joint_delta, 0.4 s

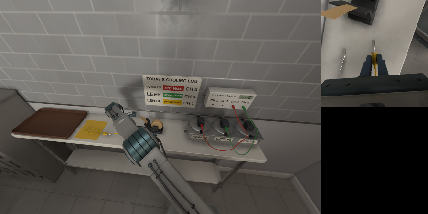R joints -78 66 -17 47 -1 72 117, 333 627 880, 25 -17 -95, -71 -70 -6, 13. Torso joints 518. Camera -4 194 1537, 65 39 -66, 51 -86 0

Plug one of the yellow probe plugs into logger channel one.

R488406510518484587425487
